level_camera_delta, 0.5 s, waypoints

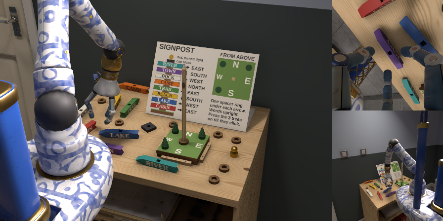R -243 785 1296, -23 96 -15, 97 24 7, 54, tips 0 -35 146, 30 18 146, -30 18 146. Base. Camera 1666, -1 51 86, 100 2 0

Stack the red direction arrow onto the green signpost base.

R428530579477567484501t500499500i500500500m500500500 B500500500
